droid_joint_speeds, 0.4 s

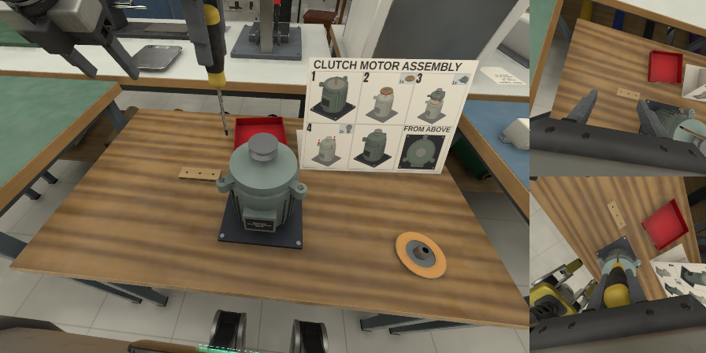R joints 120 -15 -94 48 -60 101 -11, 434 118 370, -1 0 -100, 96 -26 -1, 29. L joints 109 69 -86 110 -93 90 43, 467 322 318, 41 2 -91, 4 -100 0, 70. Torso joints 362. Base. Head 6 51. Camera 116 8 489, 63 7 -78, 11 -99 0

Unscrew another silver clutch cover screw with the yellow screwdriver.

[0.01, 0.13, -0.24, -0.10, 0.11, -0.04, 1.78, 1.00, 0.00, 0.00, 0.00, 0.00, 0.00, 0.00, 0.00, 0.37, 0.000, 0.000, 0.000, 0.000, 0.00, 0.00]
